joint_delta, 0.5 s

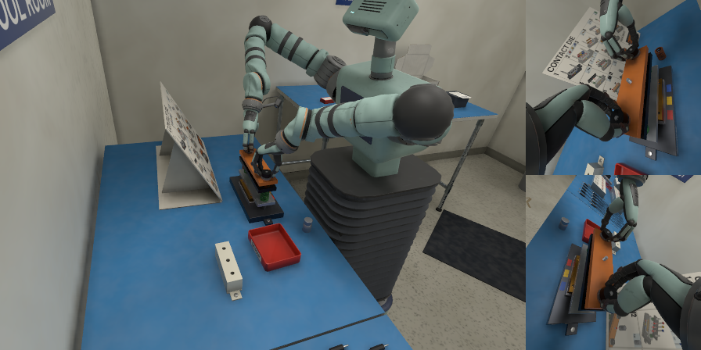R joints 118 67 -109 127 87 -34 43, 436 -76 150, 0 0 -100, 53 85 0, 21, tips 11 22 104, 21 54 105, 6 56 105. L joints 116 67 -107 131 75 -44 71, 437 83 149, 0 0 -100, -72 70 0, 20, tips 15 -21 104, 20 -55 106, 4 -54 105. Torso joints 204. Base. Camera 732 786 619, -32 -78 -53, -94 33 7

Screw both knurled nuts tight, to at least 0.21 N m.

R499491514529394416745485t506529489i497487495m499484493 L505508485472591583276485t501471489i498518493m500512494 B500500500
